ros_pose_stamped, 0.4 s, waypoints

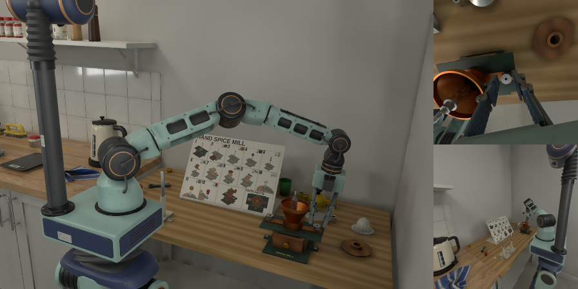R 400 -528 118, 1 10 -99, 12 -99 -10, 32. Base. Camera -745 -656 706, 87 39 -29, 42 -91 3
pose: {position: {x: 0.4002, y: -0.5277, z: 0.1175}, orientation: {x: -0.997, y: -0.057, z: -0.009, w: 0.052}}
gripper: {position: 0.0324}
base: {forward: 0.0000, left: 0.0000, turn_left: 0.000}

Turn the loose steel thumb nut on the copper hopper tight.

pose: {position: {x: 0.3954, y: -0.5269, z: 0.1171}, orientation: {x: -0.874, y: -0.482, z: -0.028, w: 0.043}}
gripper: {position: 0.0335}
base: {forward: -0.0001, left: 0.0002, turn_left: 0.000}
